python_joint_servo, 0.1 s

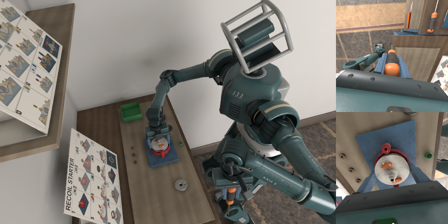R joints 70 28 -79 96 -108 93 -24, 456 -90 64, 0 0 -100, -100 -1 0, 87. L joints 111 89 -83 124 106 -115 116, 296 390 283, -1 4 -100, 98 -20 -2, 29. Torso joints 402. Base. Camera 523 754 1030, -12 -74 -67, -97 24 -10
right.servo_j([1.222, 0.488, -1.386, 1.681, -1.877, 1.618, -0.422])
right.gripper.move(0.087)
left.servo_j([1.941, 1.557, -1.445, 2.169, 1.847, -2.002, 2.028])
left.gripper.move(0.029)
torso.move(0.402)
base.move(0.000, 0.000, 0.000)

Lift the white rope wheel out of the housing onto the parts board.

right.servo_j([1.240, 0.490, -1.375, 1.693, -1.858, 1.638, -0.415])
right.gripper.move(0.080)
left.gripper.move(0.001)
